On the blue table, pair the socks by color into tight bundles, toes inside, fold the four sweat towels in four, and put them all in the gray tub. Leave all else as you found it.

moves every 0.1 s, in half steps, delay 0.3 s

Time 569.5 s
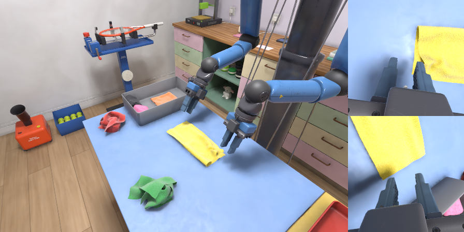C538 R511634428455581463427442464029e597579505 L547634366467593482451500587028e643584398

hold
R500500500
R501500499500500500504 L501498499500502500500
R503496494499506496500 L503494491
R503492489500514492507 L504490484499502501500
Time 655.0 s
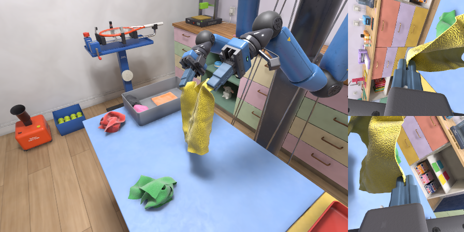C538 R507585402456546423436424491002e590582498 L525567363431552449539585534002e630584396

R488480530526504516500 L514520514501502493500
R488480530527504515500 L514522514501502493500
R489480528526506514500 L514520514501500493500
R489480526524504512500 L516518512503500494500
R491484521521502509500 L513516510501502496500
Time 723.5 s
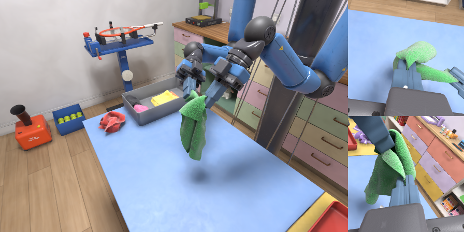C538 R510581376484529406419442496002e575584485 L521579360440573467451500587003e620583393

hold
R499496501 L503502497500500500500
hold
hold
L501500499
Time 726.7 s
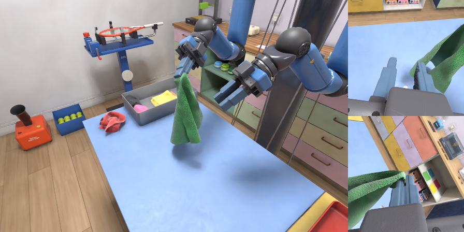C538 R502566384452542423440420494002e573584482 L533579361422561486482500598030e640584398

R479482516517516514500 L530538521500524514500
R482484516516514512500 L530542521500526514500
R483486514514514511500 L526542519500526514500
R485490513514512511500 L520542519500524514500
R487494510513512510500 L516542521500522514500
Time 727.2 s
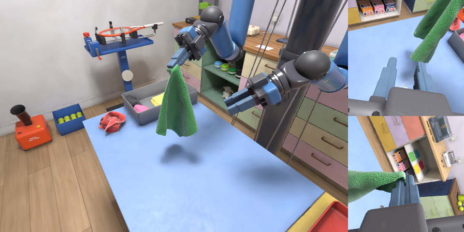C538 R496561388437546438449415489002e570584477 L541589367413550506506500600030e653582408

R487496507511512508500 L512542525503522514500
R490496507513510507500 L508542527504520513500
R492496506511508505500 L505536524503516511500
R494498506507506504500 L503528520502514510500
R497498503 L503516511
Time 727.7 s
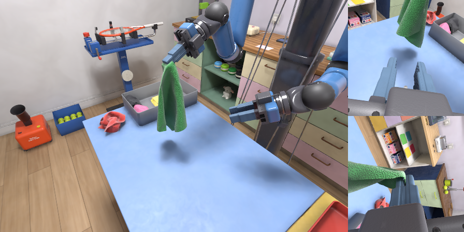C538 R493560391427547451454412484002e568583473 L545600373411537525526499596030e655580414

R499498501501500501500
hold
hold
L500500500
hold
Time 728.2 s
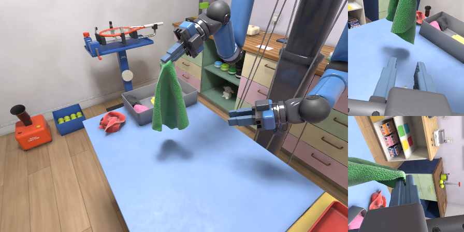C538 R492559391425547453456412482002e567583472 L545603375411534529531500595030e654580415

hold
hold
hold
hold
hold
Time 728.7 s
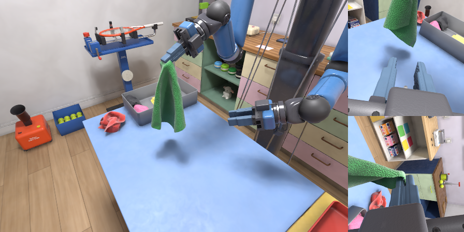C538 R492559391425547453456412482002e567583472 L545603375411534529531500595030e654580414

hold
hold
hold
hold
hold
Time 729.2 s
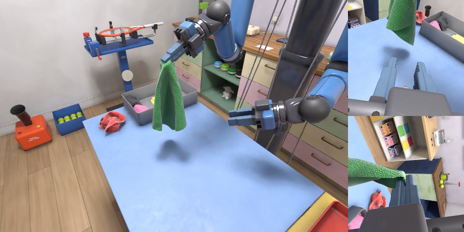C538 R492559391425547453456412482002e567583472 L545603375411534529531500595030e654580414

hold
hold
hold
hold
hold
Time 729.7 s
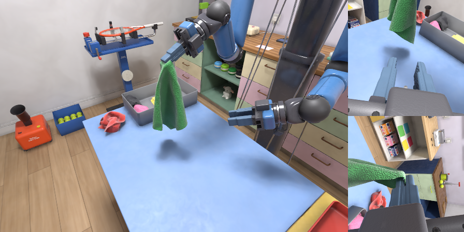C538 R492559391425547453456412482002e567583472 L545603375411534529531500595030e654580414

hold
hold
hold
hold
hold
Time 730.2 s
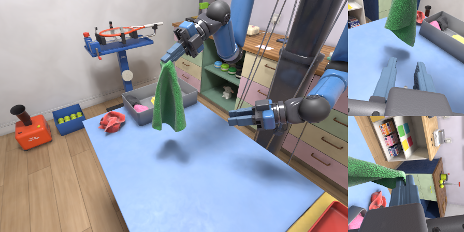C538 R492559391425547453456412482002e567583472 L545603375411534529531500595030e654580414

hold
hold
hold
hold
hold
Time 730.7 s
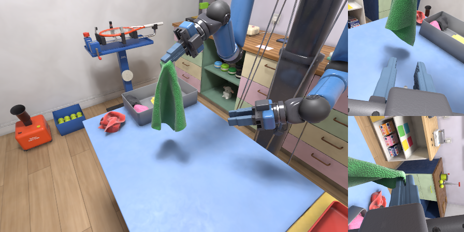C538 R492559391425547453456412482002e567583472 L545603375411534529531500595030e654580414

hold
hold
hold
hold
hold
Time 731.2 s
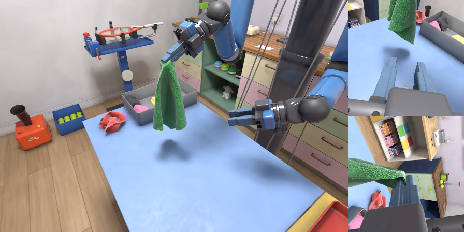C538 R492559391425547453456412482002e567583472 L545603375411534529531500595030e654580414

hold
hold
hold
hold
hold
hold
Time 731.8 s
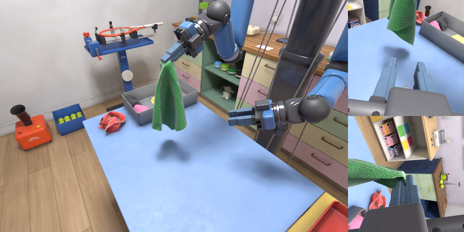C538 R492559391425547453456412482002e567583472 L545603375411534529531500595030e654580414

hold
hold
hold
hold
R500500494500506500500 L494502497500496497500
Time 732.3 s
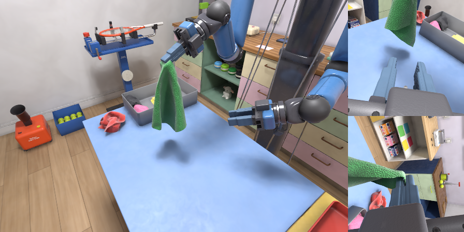C538 R492559391425547453456412482002e567583472 L545603375411534529531500595030e654580414

R498500487500512500500 L489504495499492496500
R495500482500514500500 L484506493498488493500
R495500479500516500500 L481508490498486493500
R497498477499518501500 L479508491498484493500
R497498477499520501500 L479508491500484492500
R497500477500520500500 L479508491498482490500
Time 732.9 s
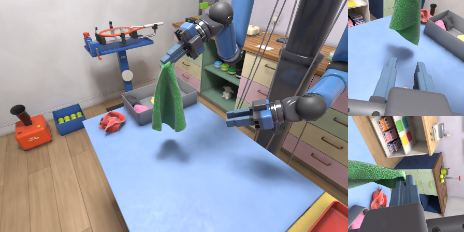C538 R491560388421547462454412487002e566582466 L542605374410539521523500597030e656580413

R497500477500520500500 L477508489497482492500
R497498477500518500500 L477506489498482493500
R498498479500518500500 L480506489500482494500
R498500479500518500500 L480506489499482496500
R498500479500518500500 L479506488500480497500
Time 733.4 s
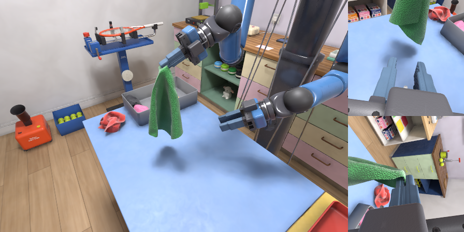C538 R490559381415547477452412496002e564578455 L535607371412546505506500600030e656581408

R498500479500518500500 L477506489500480497500
R498500479500518500500 L477506489500480497500
R500500480500516500500 L479504488501480499500
R500500480500516500500 L479504488501480499500
R500498480499516501500 L479504491500480497500
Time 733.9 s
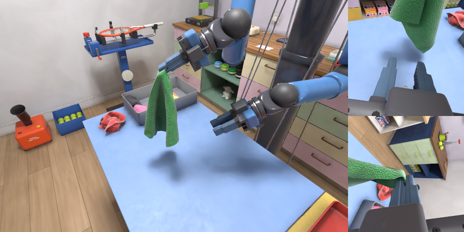C538 R490560376412547491452412504002e562573444 L530609368413549490489500599030e654582403

R500498480499516501500 L480502489499478499500
R501498482500516500500 L481500488497480503500
R501500482500514500500 L481500490497482506500
R501500482499514499500 L483500492497480509500
R501500482499514499500 L486498492496480510500
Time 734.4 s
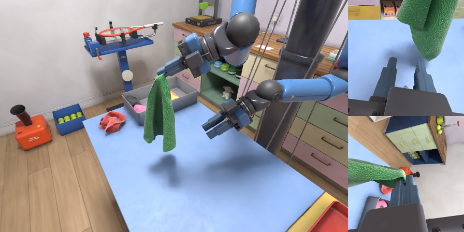C538 R490560370412547507454412512002e561567435 L523610364418549472468501595030e649583399

R501498482500512500500 L486498492496482507500
R503498483500512500500 L483498492496482507500
R503500483500512500500 L484500490495482509500
R501500484500512500500 L486500492495482509500
R501498484500512500500 L486500495496482507500
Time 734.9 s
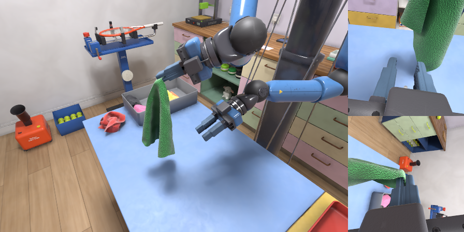C538 R490560365413547517456412517002e560561426 L519610362420542457453501588030e645584397

R501498484499510499500 L486500492497482509500
R501500484499510499500 L486498492493484510500
R501500484499512501500 L484496493489488512500
R501498484499512501500 L486496492489488512500
R501498484500512500500 L484494490489488512500
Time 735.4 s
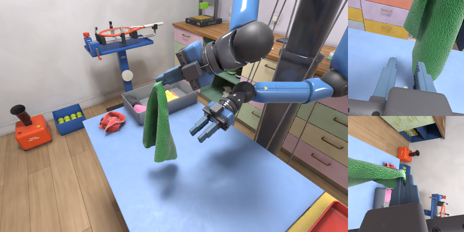C538 R490560360416547526458412522002e559553419 L515610360426534442438500579030e637584396

R503500483500512500500 L483494492489488512500
R501500484499510499500 L484494493489488512500
R501498487499508499500 L487494493489488512500
R503498489500508500500 L487494496490490510500
R501500490500508500500 L487494496492492509500
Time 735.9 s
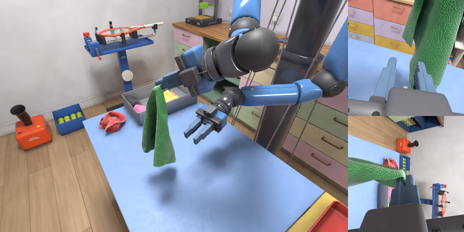C538 R491560356419547536461412527002e557542411 L510609357430518431430501571030e629584396

R501500493500506500500 L493496496494494506500
R501498496 L497498497497496503500
hold
hold
hold
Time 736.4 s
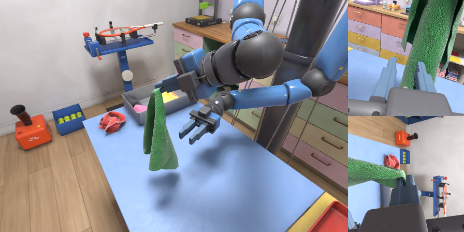C538 R491560353422547541463412529002e556534406 L507607356435507424424501565030e622583397

hold
R500500500500502500500
hold
L500498500
hold
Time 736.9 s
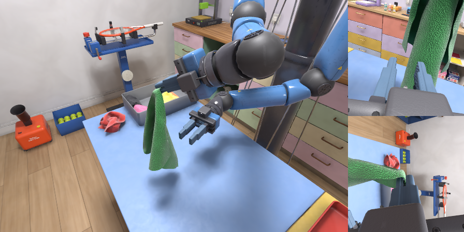C538 R491560353422547542463412529002e556533406 L507607356436507424424501565030e622583397

hold
hold
hold
hold
hold
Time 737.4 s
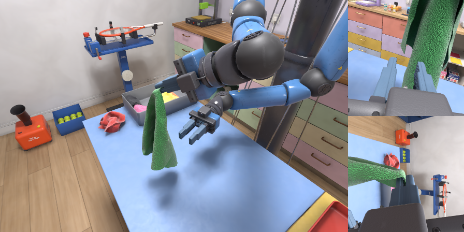C538 R491559353422547542463412530002e556533406 L507607356436507424424501565030e622583397

hold
hold
hold
hold
hold
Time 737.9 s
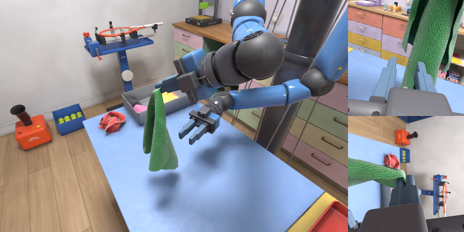C538 R491560353422547542463412530002e556533406 L507607356436507424424501565030e622583397

hold
hold
hold
hold
hold
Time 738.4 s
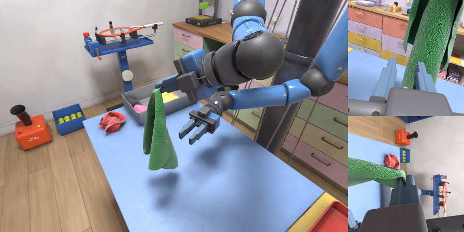C538 R491559353422547542463412530002e556533406 L507607356436507424424501565030e622583397

hold
hold
hold
hold
hold
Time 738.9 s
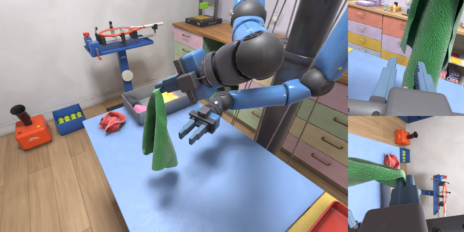C538 R491559353422547542463412530002e556533406 L507607356436507424424501565030e622583397

hold
hold
hold
hold
hold
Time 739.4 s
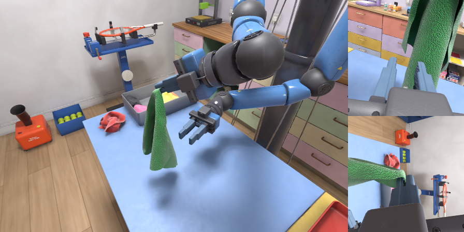C538 R491559353422547542463412530002e556533406 L507607356436507424424501565030e622583397

hold
hold
hold
hold
L494500494500498500500
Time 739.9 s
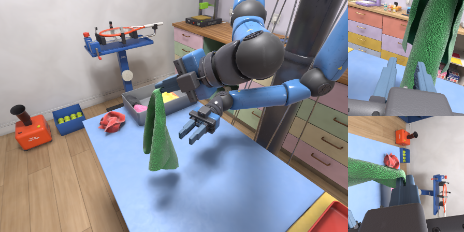C538 R491559353422547542463412530002e556533406 L507607356436507424424501565030e622583397

L487500488499494501496
L483498483500492503500
L483500481501492501494
L480498478500492500500
L480498478500490500495
L481498479499490501500
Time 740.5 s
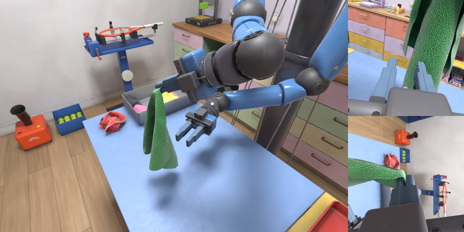C538 R491559353422547542463412530002e556533406 L504607352439506421421500561027e616582396

L481498482499490501500
L483500483500492500500
L486500486500494500500
L494498492
L499498499500498500497
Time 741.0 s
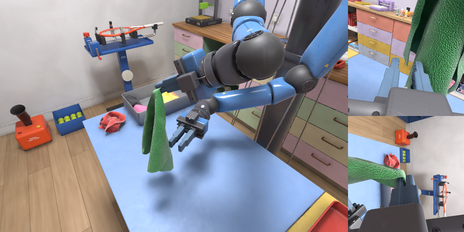C538 R491560353422547542463412530002e556533406 L498607346447505415415500553022e606579396

hold
hold
hold
hold
hold
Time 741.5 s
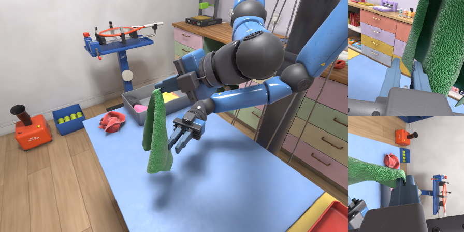C538 R491559353422547542463412530002e556533406 L497607345448505414414500552019e603578396

hold
hold
hold
hold
hold
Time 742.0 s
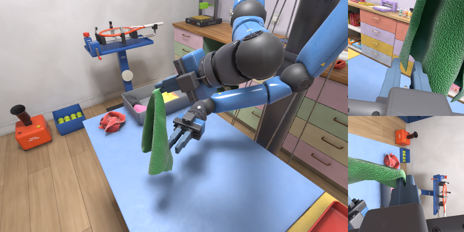C538 R491559353422547542463412530002e556533406 L497607345448505415414500552019e603578396

hold
hold
hold
hold
hold
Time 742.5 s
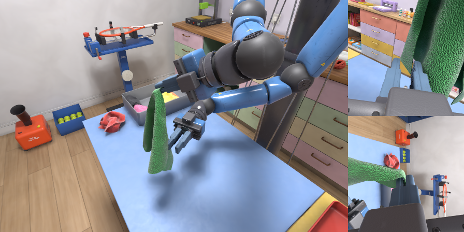C538 R491560353422547542463412530002e556533406 L497607346448505415414500552019e603578396

hold
hold
hold
hold
hold
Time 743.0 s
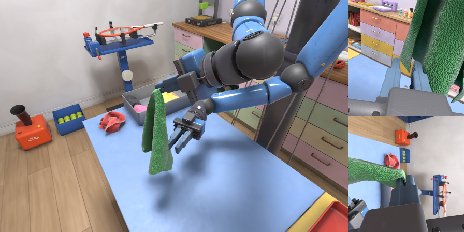C538 R491559353422547542463412530002e556533406 L497607346448505415414500552019e603578396

hold
hold
hold
hold
hold
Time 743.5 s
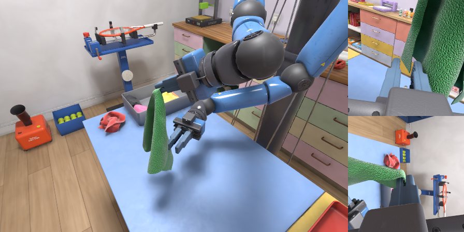C538 R491559353422547542463412530002e556533406 L497607346448505415414500552019e603578396

hold
hold
hold
hold
hold
L503500500500504500500
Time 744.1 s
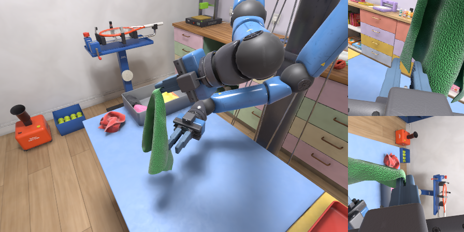C538 R491559353422547542463412530002e556533406 L497607345448505414414500552019e603578396

L504500499500508500500
L504500499500508500500
L506498500500508500500
L506500500500510500500
L506500500500512500500
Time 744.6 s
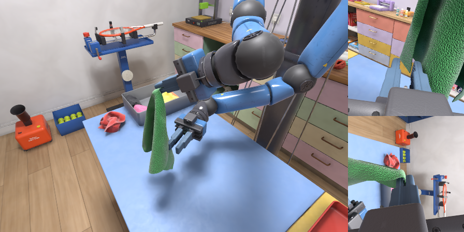C538 R491560353422547542463412530002e556533406 L498607345445505417417500555019e606579395

L504500499500512500500
L504500499500510500500
L504500501500508500500
L504500501500506500500
hold
